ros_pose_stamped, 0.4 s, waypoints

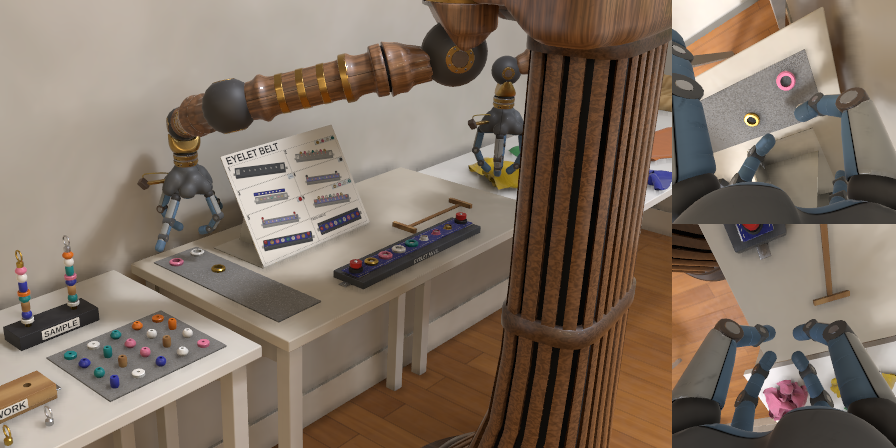R 318 -497 146, 0 0 -100, 37 -93 0, 42, tips 0 -31 179, 31 1 179, 0 31 179, -31 0 179. L 777 292 88, -1 -1 -100, 97 25 -1, 45, tips 0 33 163, 144 0 159, 0 -33 163, -146 0 157. Base. Camera -725 1727 942, 55 -75 -38, -81 -59 1
right_pose: {position: {x: 0.3179, y: -0.4967, z: 0.1463}, orientation: {x: 0.982, y: 0.189, z: -0.001, w: 0.002}}
right_gripper: {position: 0.0416}
right_thumb: {thumb_x: 0.0000, thumb_y: -0.0305, thumb_z: 0.1785}
right_index: {index_x: 0.0306, index_y: 0.0005, index_z: 0.1786}
right_middle: {middle_x: 0.0001, middle_y: 0.0307, middle_z: 0.1786}
right_ring: {ring_x: -0.0305, ring_y: 0.0001, ring_z: 0.1790}
left_pose: {position: {x: 0.7766, y: 0.2916, z: 0.0881}, orientation: {x: -0.612, y: -0.791, z: 0.007, w: 0.001}}
left_gripper: {position: 0.0455}
left_thumb: {thumb_x: 0.0000, thumb_y: 0.0325, thumb_z: 0.1634}
left_index: {index_x: 0.1441, index_y: 0.0000, index_z: 0.1594}
left_middle: {middle_x: -0.0004, middle_y: -0.0325, middle_z: 0.1626}
left_ring: {ring_x: -0.1460, ring_y: 0.0001, ring_z: 0.1574}
base: {forward: 0.0000, left: 0.0000, turn_left: 0.000}

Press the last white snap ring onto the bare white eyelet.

right_pose: {position: {x: 0.3178, y: -0.4967, z: 0.1462}, orientation: {x: 0.982, y: 0.189, z: 0.000, w: 0.001}}
right_gripper: {position: 0.0412}
right_thumb: {thumb_x: 0.0000, thumb_y: -0.0298, thumb_z: 0.1785}
right_index: {index_x: 0.0315, index_y: 0.0010, index_z: 0.1790}
right_middle: {middle_x: 0.0002, middle_y: 0.0308, middle_z: 0.1786}
right_ring: {ring_x: -0.0301, ring_y: 0.0002, ring_z: 0.1789}
left_pose: {position: {x: 0.8017, y: 0.2486, z: 0.0366}, orientation: {x: -0.611, y: -0.791, z: 0.002, w: -0.002}}
left_gripper: {position: 0.0456}
left_thumb: {thumb_x: 0.0000, thumb_y: 0.0326, thumb_z: 0.1634}
left_index: {index_x: 0.1466, index_y: 0.0000, index_z: 0.1569}
left_middle: {middle_x: -0.0004, middle_y: -0.0327, middle_z: 0.1625}
left_ring: {ring_x: -0.1467, ring_y: 0.0001, ring_z: 0.1571}
base: {forward: 0.0001, left: 0.0000, turn_left: 0.000}
